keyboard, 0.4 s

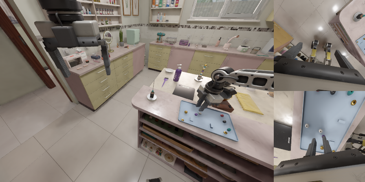R 360 403 344, -3 100 0, 2 0 -100, 22. L -148 128 249, 0 100 0, 99 0 11, 110. Base. Camera 1194, 0 63 77, 100 0 0

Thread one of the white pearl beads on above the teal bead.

R> d14 f16 s9 e1 l1
